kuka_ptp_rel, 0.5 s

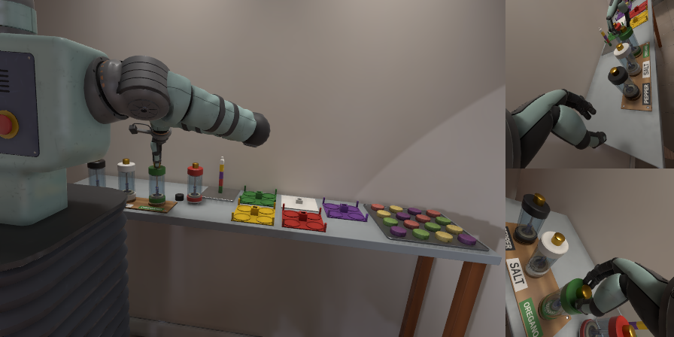R joints 55 57 -59 136 69 -95 93, 383 -110 1003, 0 0 -100, 92 39 0, 27, tips 12 20 104, 20 59 105, 5 60 105. L joints 102 100 -114 136 86 -34 29, 369 262 1046, 0 0 -100, -77 64 0, 33, tips 13 -17 104, 20 -62 105, 6 -62 105. Torso joints 318. Base. Camera -517 -514 1244, 97 8 -24, 11 -99 8

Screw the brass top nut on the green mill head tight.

R: PTP_REL {A1 -0.92, A2 5.66, A3 3.29, A4 -9.33, A5 19.71, A6 27.67, A7 -63.68}
R: GRIP(27.1)
L: PTP_REL {A1 -0.09, A2 -0.06, A3 -0.05, A4 -0.12, A5 0.01, A6 0.14, A7 -0.15}
L: GRIP(32.3)
